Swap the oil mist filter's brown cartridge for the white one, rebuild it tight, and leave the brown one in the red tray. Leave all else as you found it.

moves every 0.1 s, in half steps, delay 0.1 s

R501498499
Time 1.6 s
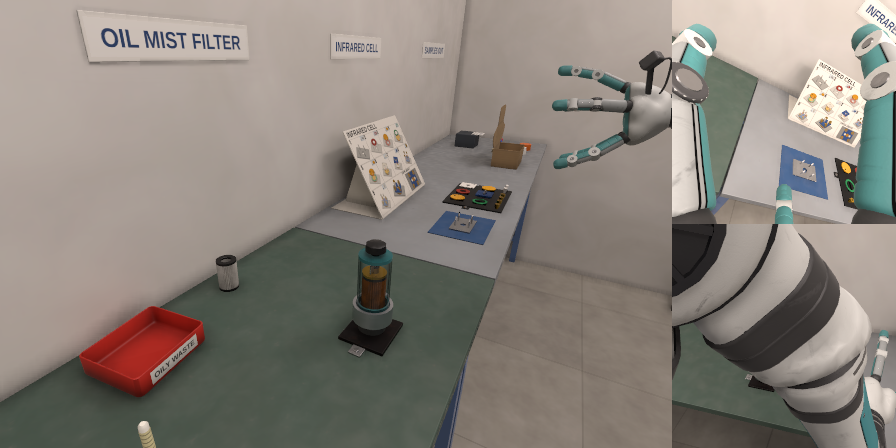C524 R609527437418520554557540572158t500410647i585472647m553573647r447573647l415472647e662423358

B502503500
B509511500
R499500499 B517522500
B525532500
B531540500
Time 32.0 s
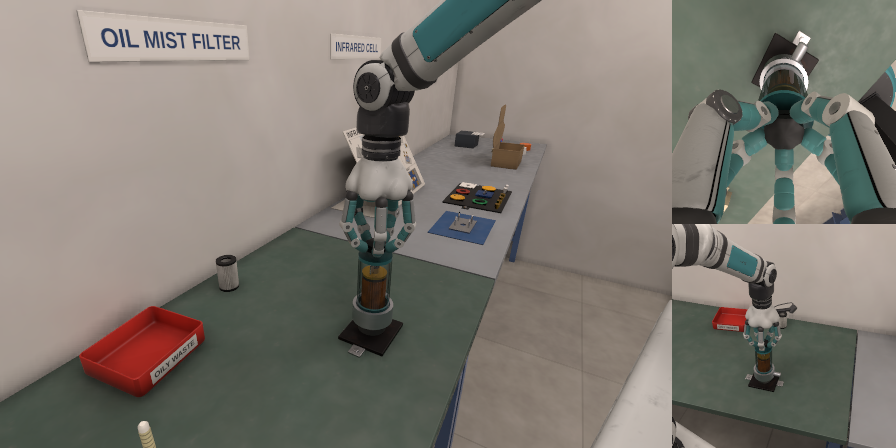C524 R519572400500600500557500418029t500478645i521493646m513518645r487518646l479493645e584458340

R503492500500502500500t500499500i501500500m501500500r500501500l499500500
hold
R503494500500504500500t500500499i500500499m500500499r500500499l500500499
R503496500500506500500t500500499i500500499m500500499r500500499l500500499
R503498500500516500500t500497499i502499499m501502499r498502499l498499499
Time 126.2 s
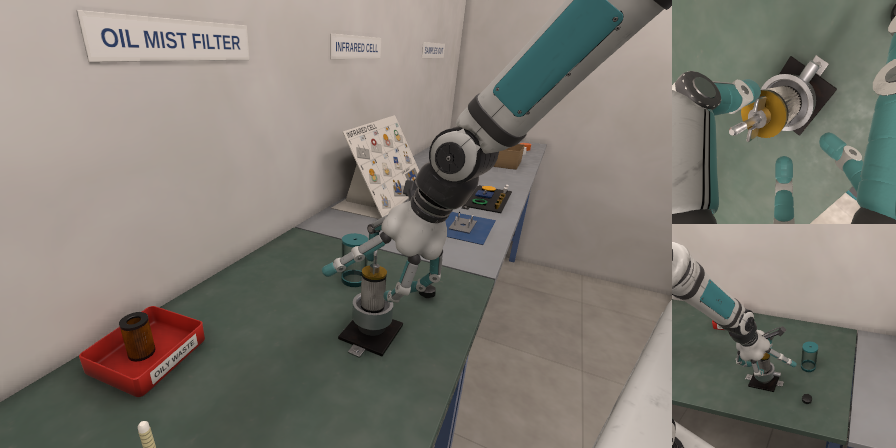C524 R526585396470590530553542426072t500454647i611464631m525535647r475535646l389464631e596454329

R524500473500498500500t500502499
R513498468499496499500t500504499
R499498469500494500500t500505499
R489500471500492500500t500505499
R476498481499492501500t500505499
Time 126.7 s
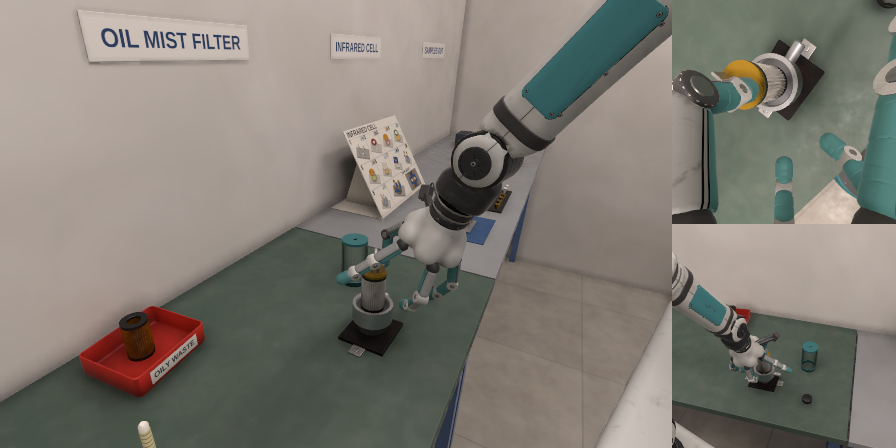C524 R529585389469591529555542428071t500455647i611464631m525535647r475535647l389464631e599453325

R469498493499492501500
R468498506
R471500517
R480498528t500498501
R492498533500504500500t500496501
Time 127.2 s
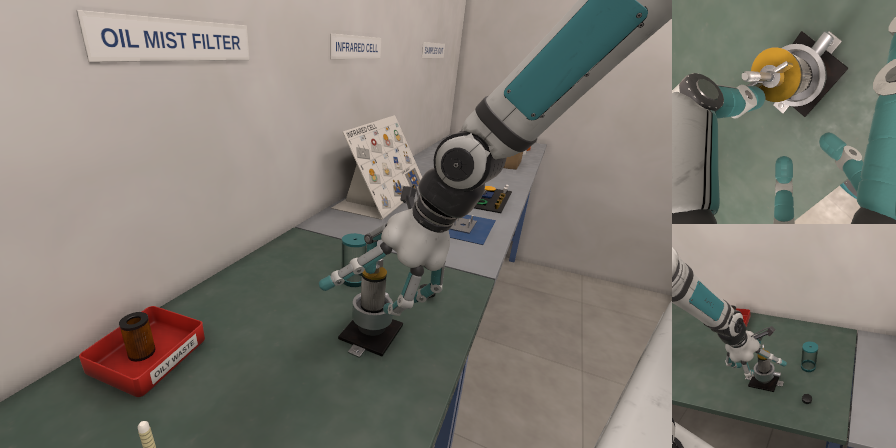C524 R521585389468591527558542430067t500461645i611464631m525535647r475535646l389464631e594454329

R504498531500506500500
R515500528500508500500t500495501
R528500520500508500500t500495501
R534498510500508500500
R535498497
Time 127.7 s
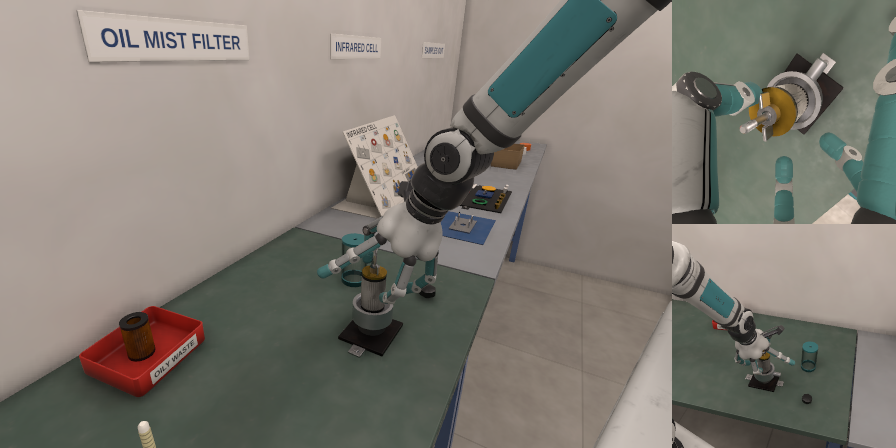C524 R524585396469591529554541427071t500455647i611464631m525535647r475535647l389464631e594454330

R529498489499502499500
R508496494491502492500t500502500
R485490508481500483500t500503500
R466486520472500472500t500503500
R457484526466500466500
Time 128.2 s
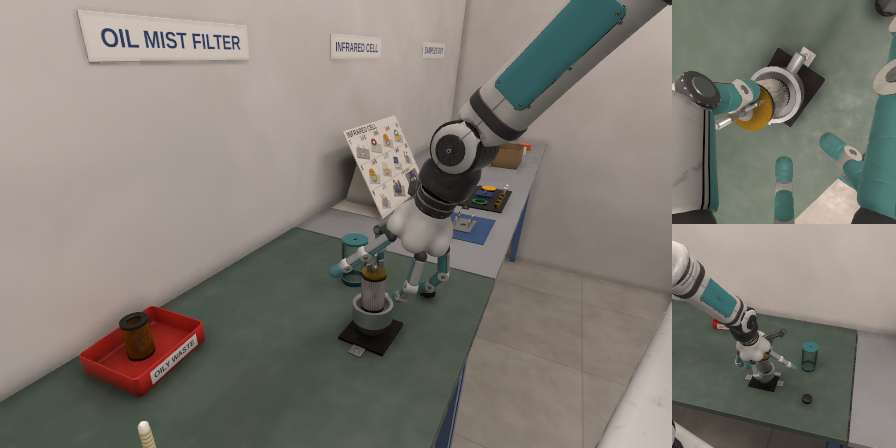C524 R526584396479596520556529422071t500456647i611464631m525535647r475535647l389464631e590455334

R464486522470498470500
R475490515478498477500
R489494506488500486500
hold
hold
